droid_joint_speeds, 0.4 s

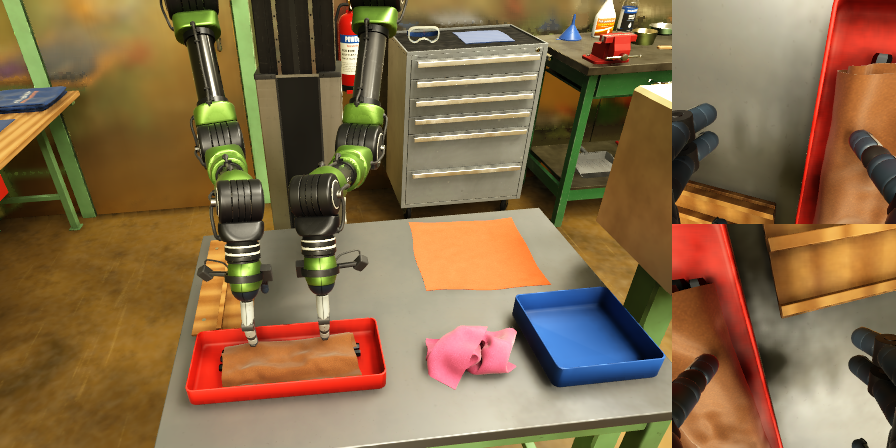R joints -19 33 70 -8 -77 -163, 651 -34 913, -23 -1 -97, -97 -3 23, 100, tips 0 -59 146, 12 58 147, -12 57 147. L joints -14 28 78 -9 -81 -161, 637 93 913, -23 -2 -97, 97 9 -23, 100, tips 0 59 146, 12 -58 147, -12 -58 147. Torso joints 658. Base. Camera 1353 162 1560, -84 -4 -54, -3 100 -4

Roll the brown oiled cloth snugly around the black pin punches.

[-0.01, -0.08, 0.13, 0.00, -0.05, 0.00, 0.20, 0.000, 0.000, 0.000, 0.000, 0.000, 0.000, 0.000, 0.000, 0.000, -0.02, -0.08, 0.13, -0.01, -0.05, 0.01, 0.20, 0.000, 0.000, 0.000, 0.000, 0.000, 0.000, 0.000, 0.000, 0.000, 0.000, 0.000, 0.000, 0.000]
